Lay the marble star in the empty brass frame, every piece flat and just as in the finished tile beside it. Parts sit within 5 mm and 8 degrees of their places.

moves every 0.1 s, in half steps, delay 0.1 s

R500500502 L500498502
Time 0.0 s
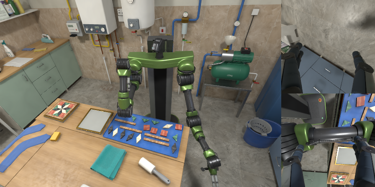C541 R462688502500600500486501401126t500425646i512574647m488574647e453711452 L612840370510588453517545588126t500575645i512426647m488426647e589773466

R500498502 L500496502
R500492502e500498500 L500492502e500490496
R498484502e500490500 L500484502e500482496
R498476504e498480500 L500474502e500474496
R498470504e500474500 L498466502e500466496
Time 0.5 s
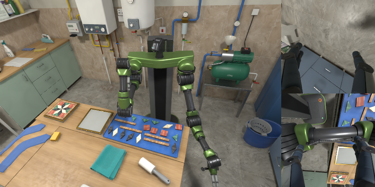C541 R462687502500600501486501401126t500425646i512574647m488574647e453710452 L612838370510588453517545588126t500575645i512426647m488426647e589772466

R500462504e500466500 L498458502e500458496
R500452502e500458500 L498450502e500450496
R500444502e500448500 L500444502e500444496
R500436502e500442500 L500436502e500442498
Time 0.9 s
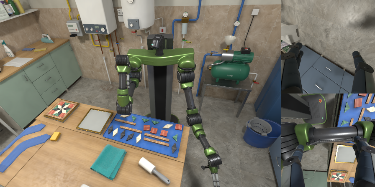C541 R462680502500600501486501401126t500425646i512574647m488574647e453704452 L612832370510588453517545588126t500575645i512426647m488426647e589767466

R498434504e500438500 L500432502e500442498
R498436504e500440500 L500432502e500442498
R498440502e500446500 L500440502e500442496
R500444502e500450500 L500444502e500442496
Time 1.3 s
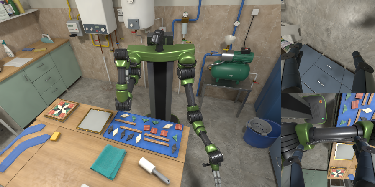C541 R462670502500600501486501401126t500425646i512574647m488574647e453694452 L612821370510588453517545588126t500575645i512426647m488426647e589758466

R500446502e500450500 L500446502e500442496
R500446502e500450500 L500444502e500442496
R500444502e500448500 L498442502e500442496
R498446502e500450500 L498444502e500442496
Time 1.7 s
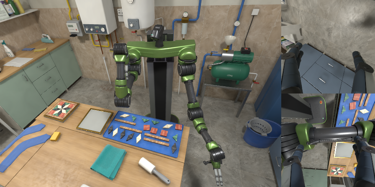C541 R462661502500600501486501401126t500425646i512574647m488574647e453685452 L612812370510588453517545588126t500575645i512426647m488426647e589749466

R498444504e500450500 L498442502e500442496
R498446504e500450500 L500444502e500442496
R500446504e500452500 L500444502e500442496
R500444502e500450500 L500444502e500442496
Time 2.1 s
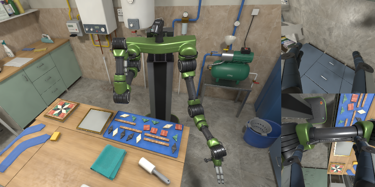C541 R462651502500600501486501401126t500425646i512574647m488574647e453673452 L612802370510588453517545588126t500575645i512426647m488426647e589737466

R500446502e500450500 L500444502e500442496
R500446502e500450500 L500444502e500442496
R498448504e500452500 L500444502e500442496
R498446504e500452500 L500444502e500442496
